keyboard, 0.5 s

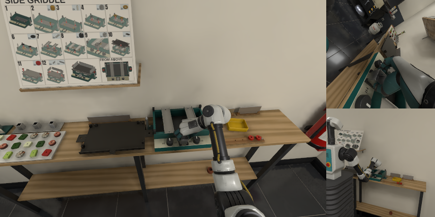R 104 586 456, -11 95 28, -99 -8 -12, 35, tips 16 22 124, 24 71 125, 6 71 125, -10 43 56, -22 42 51. Base. Head -5 40. Camera 662, 0 65 76, 100 0 0

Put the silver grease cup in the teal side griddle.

> a3 f11 w3 k4 l5 x15 thumb -1 0 0
